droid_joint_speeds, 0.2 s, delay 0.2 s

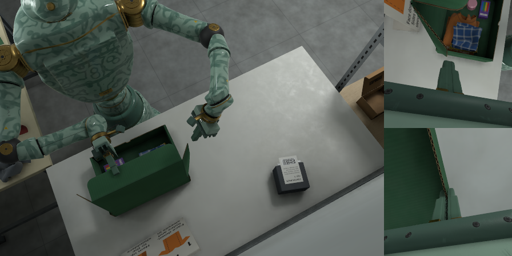R joints 83 28 -105 117 12 -111 48, 555 -74 1140, 100 4 8, -8 0 100, 3. L joints 86 46 -70 78 134 -99 -33, 561 228 1110, 8 -49 -87, -99 5 -12, 0. Torso joints 384. Base. Camera 938 78 2210, -35 13 -93, 46 89 -5

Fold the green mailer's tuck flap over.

[-0.18, -0.18, -0.28, -0.57, -0.70, -0.23, 0.49, 0.96, -0.01, 0.00, 0.00, 0.00, 0.00, 0.01, -0.01, 1.00, 0.003, 0.000, 0.000, 0.00]
